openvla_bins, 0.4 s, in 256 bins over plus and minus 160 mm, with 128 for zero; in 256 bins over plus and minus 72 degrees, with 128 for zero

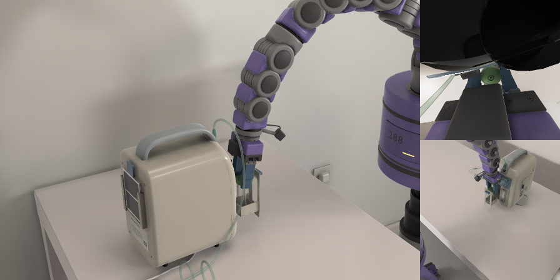R 85 105 1608, -10 92 38, -39 -39 84, 44. Base. Camera 1708, -3 -90 -43

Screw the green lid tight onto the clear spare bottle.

128 128 128 128 128 128 152 128 128 128
